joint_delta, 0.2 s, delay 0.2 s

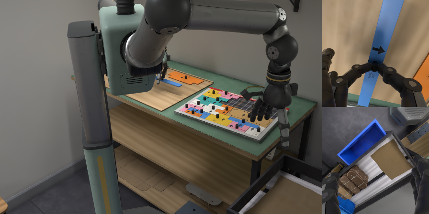R joints 3 126 -5 114 -71 32 27, 383 -499 339, 0 0 -100, 0 100 0, 126, tips 0 -75 145, 23 74 147, 0 74 147, -23 74 147. L joints 85 105 -106 119 -72 -8 -31, 268 528 87, -1 -1 -100, 69 72 -2, 7, tips 0 12 144, 23 -78 145, 0 -13 146, -23 -78 145. Torso joints 799. Base. Camera -60 -1249 873, 15 86 -48, 98 -20 -5

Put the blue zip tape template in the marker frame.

R502499498501499500499500i500500500m500500500r500500500 L491319523511486497698493t500480490i500500500m500533481r500500500 B500500500
